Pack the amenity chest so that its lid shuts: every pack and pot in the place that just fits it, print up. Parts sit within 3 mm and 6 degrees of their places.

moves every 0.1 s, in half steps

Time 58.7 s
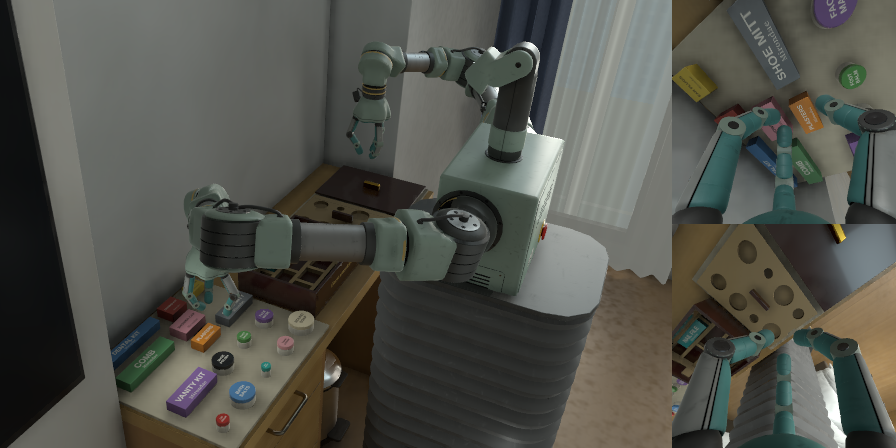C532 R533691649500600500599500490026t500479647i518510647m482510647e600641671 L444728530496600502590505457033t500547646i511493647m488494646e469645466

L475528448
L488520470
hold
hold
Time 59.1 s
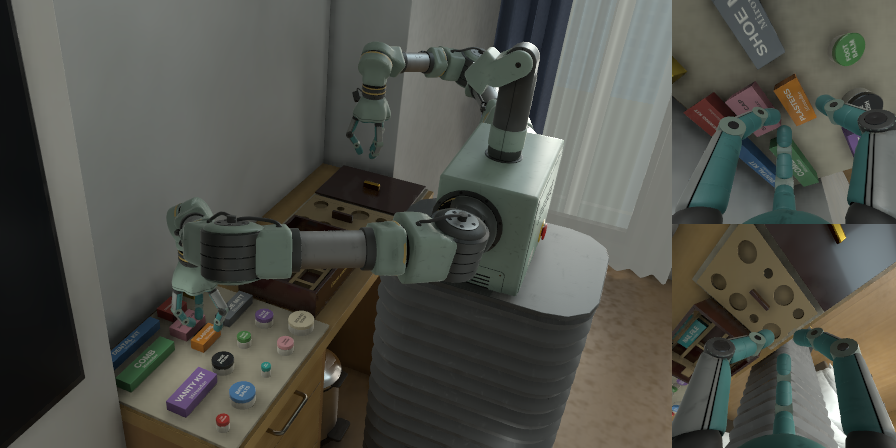C532 R533691649500600500599500490026t500479647i518510647m482510647e600641671 L440732524500600500590500457033t500547646i511493647m488494646e469648463

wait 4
L502498499
L503498501
hold
hold
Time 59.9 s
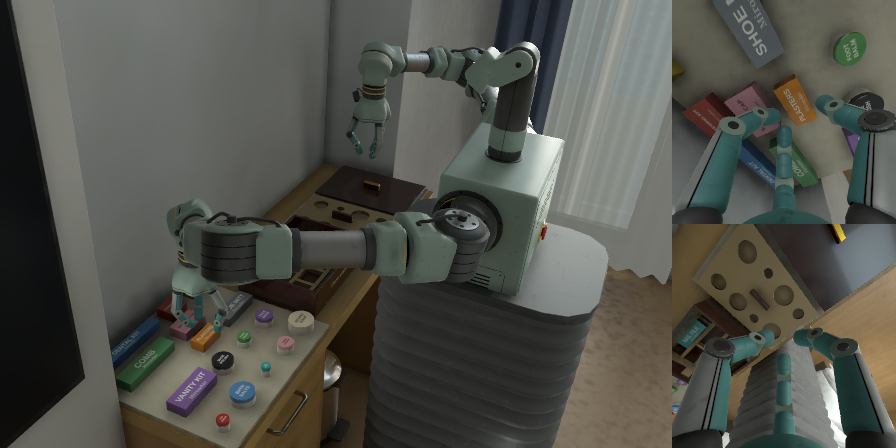C532 R533691649500600500599500490026t500479647i518510647m482510647e600641671 L440732524500600500590500457033t500547646i511493647m488494646e469648464

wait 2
L501510497
L501522497
L501530497
L502530499
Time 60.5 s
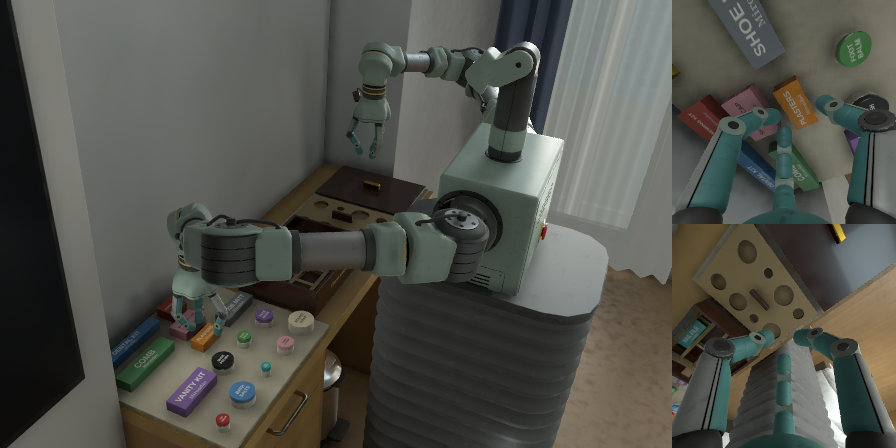C532 R533691649500600500599500490026t500479647i518510647m482510647e600641671 L440735524500600500590500457033t500547646i511493647m488494646e469650464

L502524499
L502518499
hold
hold
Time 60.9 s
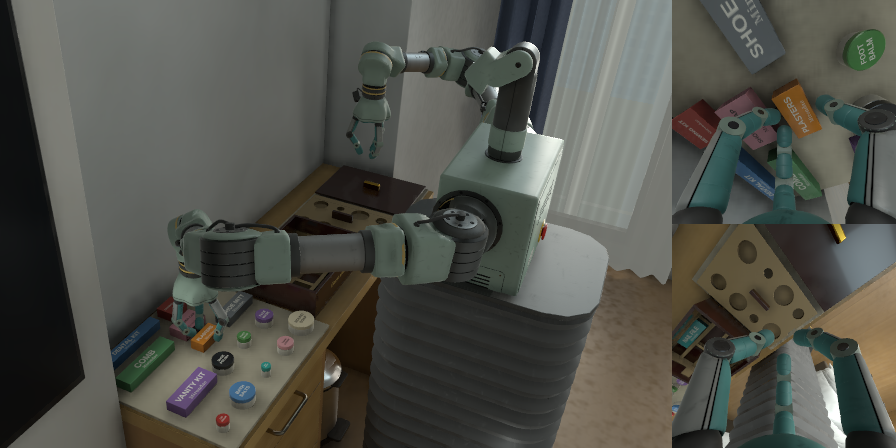C532 R533691649500600500599500490026t500479647i518510647m482510647e600641671 L440738524500600500590500457033t500547646i511493647m488494646e468652465

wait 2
Lt500497500i499501500m502500500
hold
Lt500497500
Lt500497500m501501500
hold
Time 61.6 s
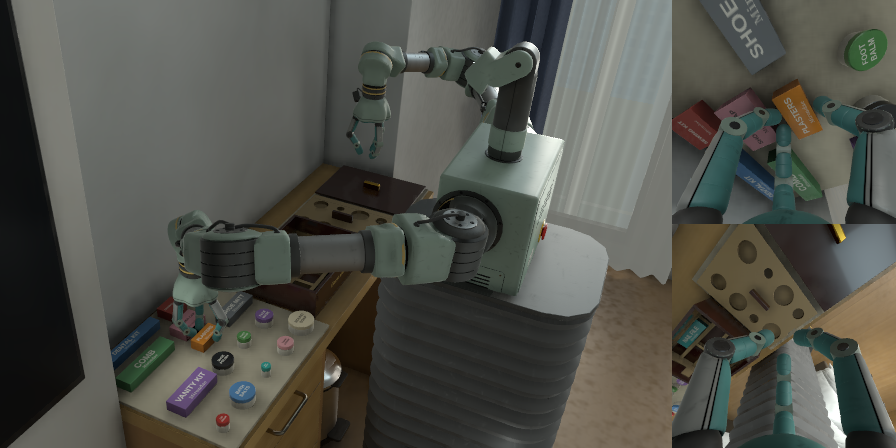C532 R533691649500600500599500490026t500479647i518510647m482510647e600641671 L440739524500600500590500457029t500543646i511494647m490494646e468652465

Lt500497500
hold
Lt500498500
Lt500498500
hold
Lt500498500
hold
Li499500500
Lm501501500
L502496499
L502488499
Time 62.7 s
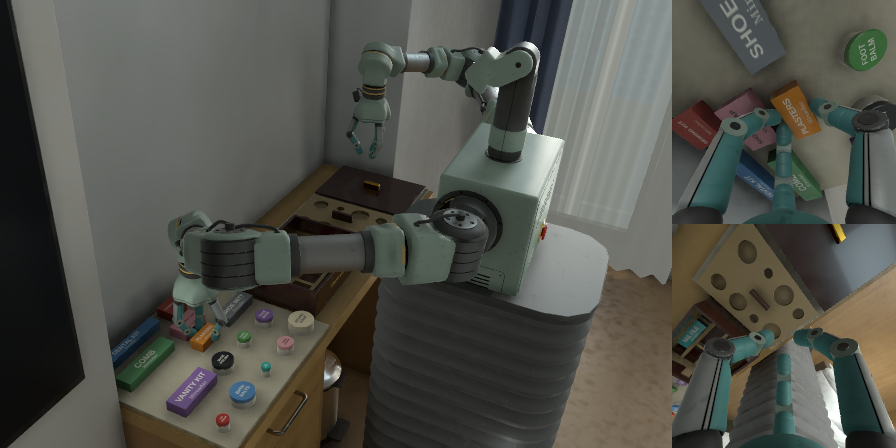C532 R533691649500600500599500490026t500479647i518510647m482510647e600641671 L440739524500600500590500457027t500540647i510494647m490494647e468652465

L502478499
L502464499
L501452497
L501446497m500501499
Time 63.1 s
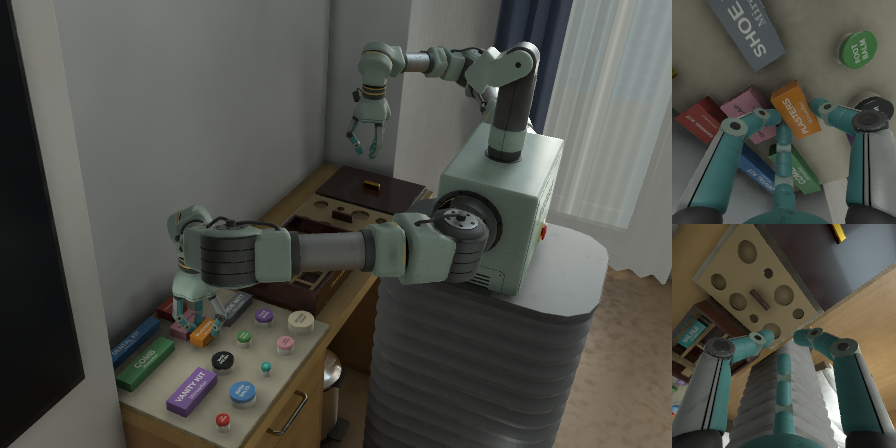C532 R533691649500600500599500490026t500479647i518510647m482510647e600641671 L440735524499600500590500457027t500540647i510494647m490494647e469650464

L503448496
L502462499
hold
L502490499
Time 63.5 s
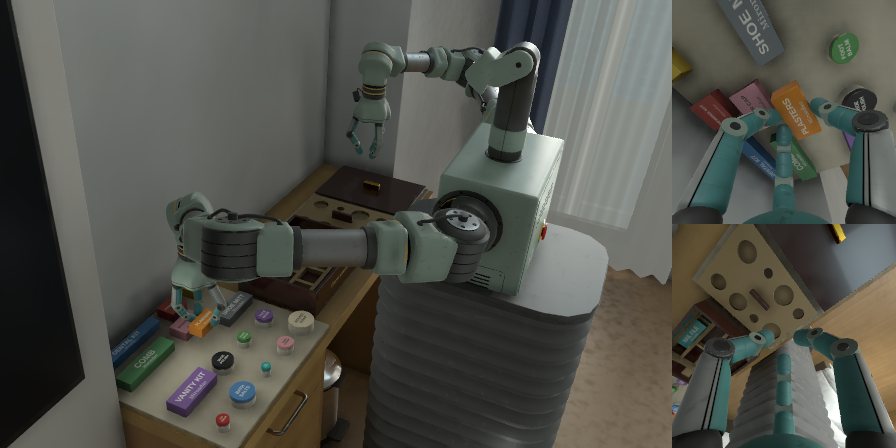C532 R533691649500600500599500490026t500479647i518510647m482510647e600641671 L440728524500600500590500457027t500540647i510494647m490494646e469646463

hold
hold
L506478508
L511456517
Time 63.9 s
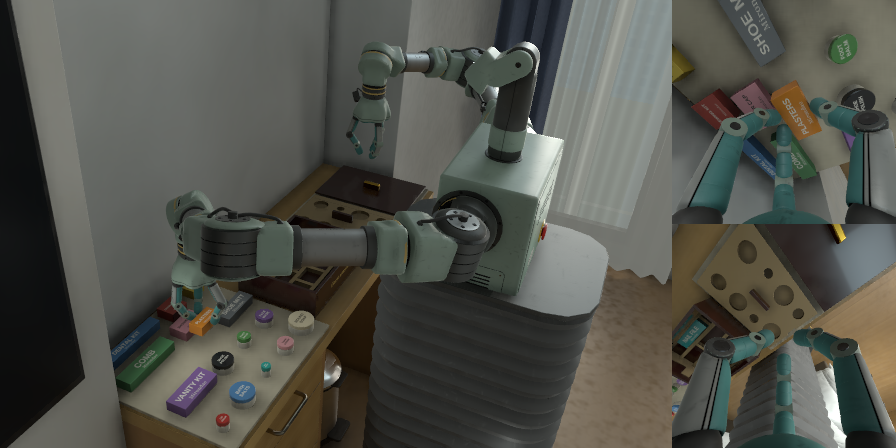C532 R533691649500600500599500490026t500479647i518510647m482510647e600641671 L441727524500600500590500457027t500540647i510494647m490494646e469646463

L517428530
L523406538501500502500
L529390550503500505500
L536380560505500511500
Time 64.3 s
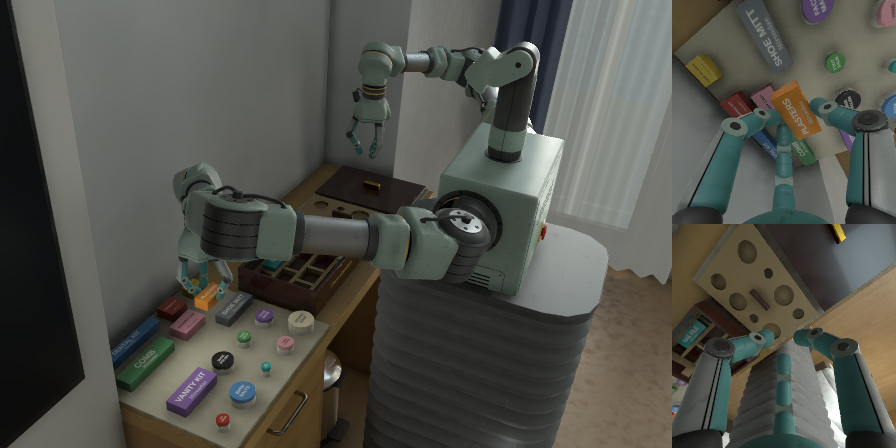C532 R533691649500600500599500490026t500479647i518510647m482510647e600641671 L444714531498600501590502457027t500540647i510494647m490494646e470638466

L544384572508500516500
L553394586510500522500
L561414599513502527500
L568436609515502531500
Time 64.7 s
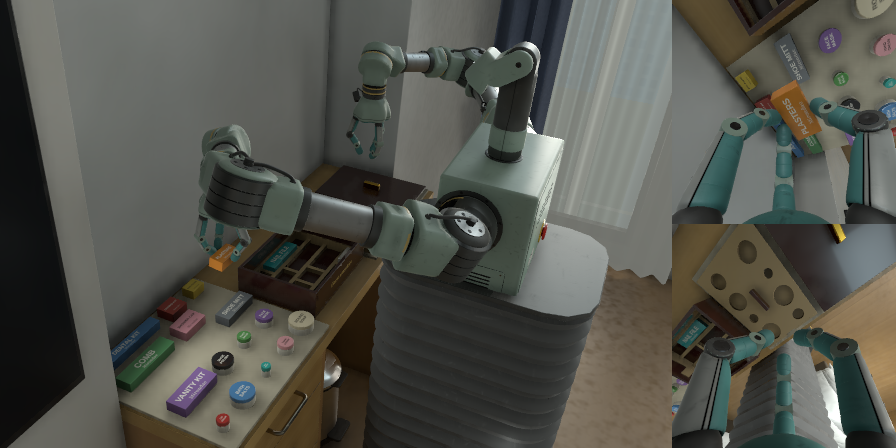C532 R533691649500600500599500490026t500479647i518510647m482510647e600641671 L451698544486599506589515457027t500540647i510494647m490494646e472627471

L574466615517502534500
L575496619517500536500
L573532614519500535500
L568564605518500533500
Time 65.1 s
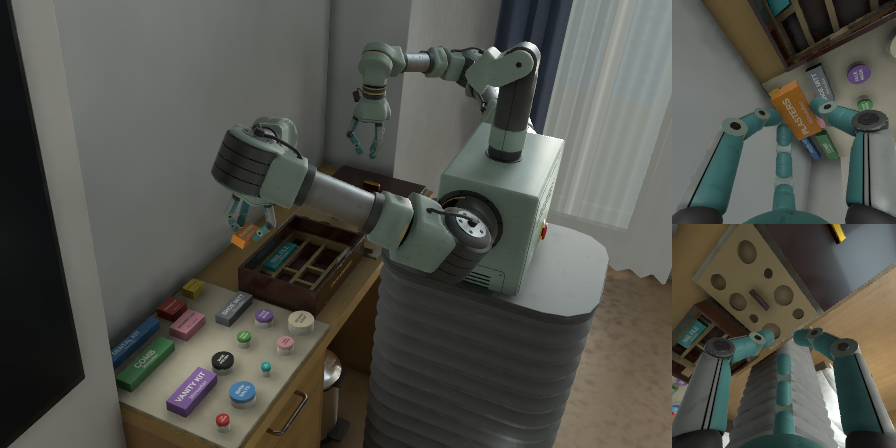C532 R533691649500600500599500490026t500479647i518510647m482510647e600641671 L461698563468594514584535459027t500540647i510494647m490494646e473621485

L558594588517502530500
L547612570515502526500
L534622548
L524620531508500512500
